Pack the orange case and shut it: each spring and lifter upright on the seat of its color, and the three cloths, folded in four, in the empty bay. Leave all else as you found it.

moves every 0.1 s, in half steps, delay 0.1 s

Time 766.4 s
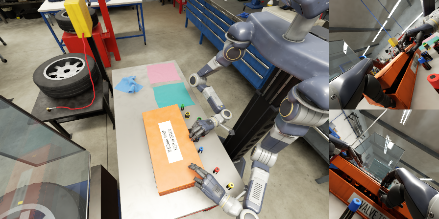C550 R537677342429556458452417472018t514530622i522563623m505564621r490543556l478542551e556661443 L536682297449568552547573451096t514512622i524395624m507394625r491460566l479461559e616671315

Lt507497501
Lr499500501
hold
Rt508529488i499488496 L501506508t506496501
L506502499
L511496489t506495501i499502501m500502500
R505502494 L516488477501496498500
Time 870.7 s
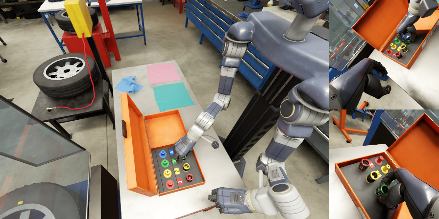C550 R522687321498600498420498440021t515527624i524562625m506564625r490543556l478542551e585665398 L554666270500600500598500482033t515477625i523429626m507429625r490460566l478461560e615667302

hold
hold
R502500504
hold
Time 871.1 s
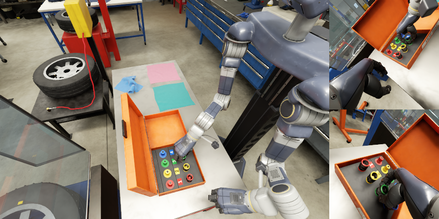C550 R522687321498600499420498440021t514527624i524561625m507564625r490543556l478542551e585665397 L554666270500600500598500482033t515477625i523429626m507429625r490460566l478461560e615667302

hold
Rt502512497i498493498m500494498
Rt501504499i500498499m500498499
Rt500499500i500501500m500501500
Rt500498500i500502500m500502500
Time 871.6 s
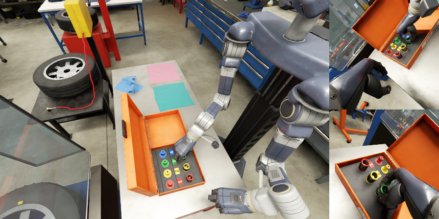C550 R522687321498600499420498440022t514526624i524562625m507564625r490543556l478542551e585665398 L554666270500600500598500482033t515477625i523429626m507429625r490460566l478461560e615667302

Rt500497500i500503500m500504500
Rt500496500i500505500m500505500
Rt501491500i500514500m500510500r500499502l500499501
R503498502500500500500t501495500i500511500m500508500r500498506l500498505
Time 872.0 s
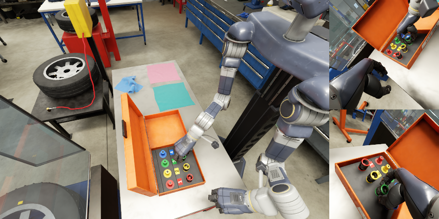C550 R522687321498600499420498440031t514522624i524566625m507569625r490543556l478542551e585665398 L554666270500600500598500482033t515477625i523429626m507429625r490460566l478461560e615667302

Rm500505500r500498504l500499504
Rr500498507l501499506
R500498503i499500500
Rr500499505l501499504
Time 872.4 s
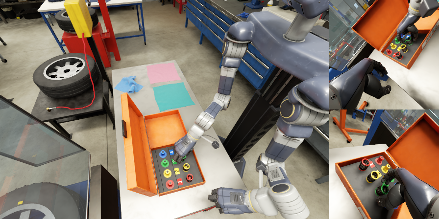C550 R523687321498600499420498440043t515518624i524576625m507576625r490541562l478540556e585665398 L554666270500600500598500482033t515477625i523429626m507429625r490460566l478461560e615667302

Rr500500502l500500502
hold
Rr500500501l500500501
R502494501
R502478501
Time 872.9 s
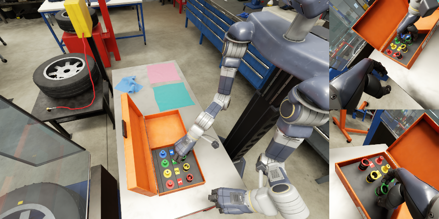C550 R522687321499600499420498440043t515518624i523576625m507576625r490540566l478539559e585665398 L554666270500600500598500482033t515477625i523429626m507429625r490460566l478461560e615667302

R502456504
R501436511
R500430526
R501446551500502500500
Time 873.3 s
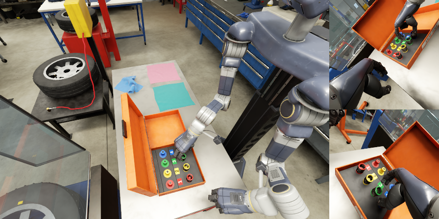C550 R522676323498600499420498440043t515518624i523576625m507576625r490540566l479539560e585664395 L554666270500600500598500482033t515477625i523429626m507429625r490460566l478461560e615667302

R503468574501502498500
R502478585501502498500
R501482587501502498500
R502484585501504498500
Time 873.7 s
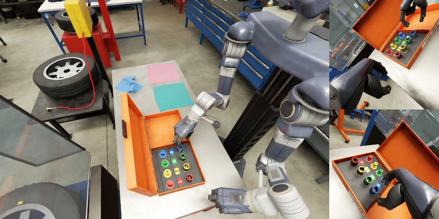C550 R523669338499600499419498442043t515518624i523576625m507576625r490540566l479539560e585666399 L554666270500600500598500481033t515477625i523429626m507429625r490460566l478461560e615667302

R503484581
R503486574501502498500
R502488562
R501490547
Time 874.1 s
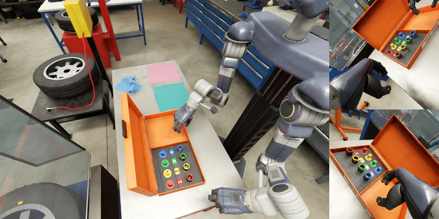C550 R523666355500600499418499443043t515518624i523576625m507576625r490540566l479539560e586668407 L554666270500600500598500482033t515477625i523429626m507429625r490460566l478461560e615667302

R501494534
hold
R501498506
hold
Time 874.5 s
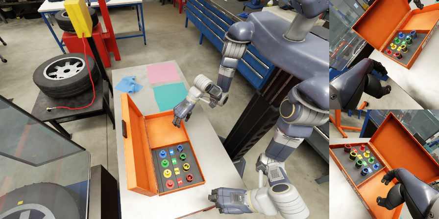C550 R523665360500600499418500443043t515518624i523576625m507576625r490540566l479539560e586669410 L554666270500600500598500482033t515477625i523429626m507429625r490460566l478461560e615667302

hold
R502498501500502500500
R503488502e505486494 L500486503e500488500
R503472502e504470495 L502470501e500470500
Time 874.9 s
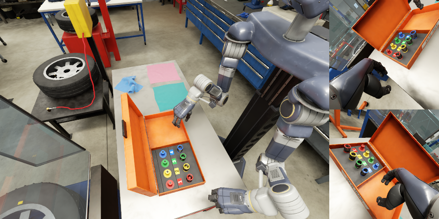C550 R523665360500600500417500444043t515518624i523576625m507576625r490540566l479539560e586669409 L554666270500600500598500482033t515477625i523429626m507429625r490460566l478461560e615667302

R502458501e498458496 L503456502e500460497
R500452503e496456492 L503450502e499458494
R500452503e496458492 L500452503e499458494
R502460501e500460500 L500462503e500460503
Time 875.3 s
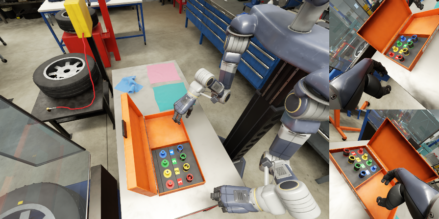C550 R523655360500600500417500444043t515518624i523576625m507576625r490540566l479539560e586661408 L554656270500600500598500482033t515477625i523429626m507429625r490460566l478461560e615660301

R502478501e503468510 L500478503e501470511
L503492502
R502500504
hold
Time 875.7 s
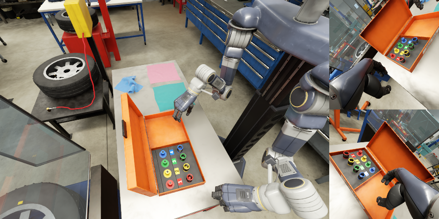C550 R523652360500600500417500444043t515518624i523576625m507576625r490540566l479539560e586655409 L554653270500600500598500482033t515477625i523429626m507429625r490460566l478461560e615653302

hold
hold
B500498500
B498491500
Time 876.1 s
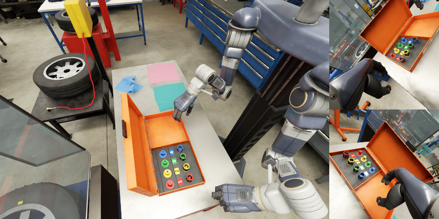C550 R523652360500600500417500444043t515518624i523576625m507576625r490540566l479539560e586655409 L554653270500600500598500482033t515477625i523429626m507429625r490460566l478461560e615654302

B496480500
R501498508500500500500 B495470500
L500494513 B494461500
B492453499
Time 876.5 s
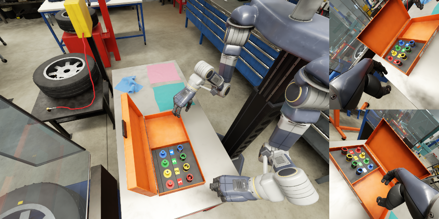C550 R522651370500600500417500444043t515518624i523576625m507576625r490540566l479539560e586655417 L553653280500600500598500482033t515477625i523429626m507429625r490460566l478461560e615654310

B490446499
B489441500
B489437500
B489434499
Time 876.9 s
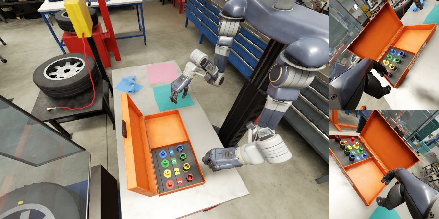C550 R520651395500600500417500444043t515518624i523576625m507576625r490540566l479539560e584655440 L551653305500600500598500481033t515477625i523429626m507429625r490460566l478461560e613654333

B489434499
B489435500
B489437500
B490441500
